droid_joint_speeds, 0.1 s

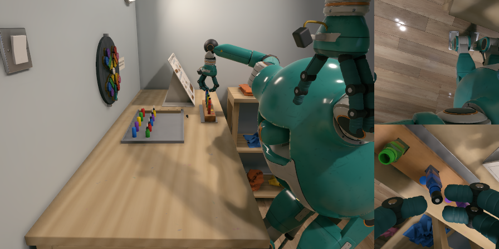R joints -47 58 85 103 -91 102 -146, 124 -683 109, 1 -10 -100, 50 -86 9, 15, tips 0 -18 130, 12 15 131, -12 13 130. L joints 170 105 -82 130 -34 116 -17, 242 285 309, 0 0 -100, 0 -100 0, 126, tips 0 75 145, 12 -74 147, -12 -74 147. Torso joints 360. Base. Camera 580 645 441, -23 -91 -35, -97 25 0

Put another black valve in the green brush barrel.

[0.00, 0.00, 0.00, 0.00, 0.00, 0.00, 0.00, 0.86, 0.000, 0.000, 0.000, 0.000, 0.000, 0.000, 0.000, 0.000, 0.000, 0.00, 0.00, 0.00, 0.00, 0.00, 0.00, 0.00, 0.00, 0.000, 0.000, 0.000, 0.000, 0.000, 0.000, 0.000, 0.000, 0.000, 0.000, 0.000, 0.000, 0.00]
